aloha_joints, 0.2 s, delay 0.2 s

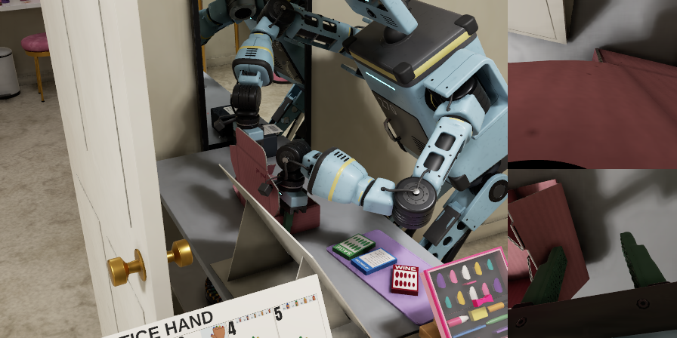R joints 147 10 -136 88 123 -55 49, 547 -88 78, 1 0 -100, 12 -99 0, 57. L joints 83 35 -55 100 54 -101 56, 549 208 19, 14 2 -99, 12 -99 0, 9. Torso joints 351. Base. Camera 1030 1490 875, -27 -85 -44, -95 32 -3
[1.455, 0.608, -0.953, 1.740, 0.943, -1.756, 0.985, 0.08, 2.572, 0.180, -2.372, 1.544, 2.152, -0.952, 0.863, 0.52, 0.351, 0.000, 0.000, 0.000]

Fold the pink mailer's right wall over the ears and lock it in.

[1.454, 0.606, -0.953, 1.737, 0.943, -1.754, 0.989, 0.04, 2.514, 0.293, -2.263, 1.567, 2.198, -0.871, 0.790, 0.64, 0.351, 0.000, 0.000, 0.000]
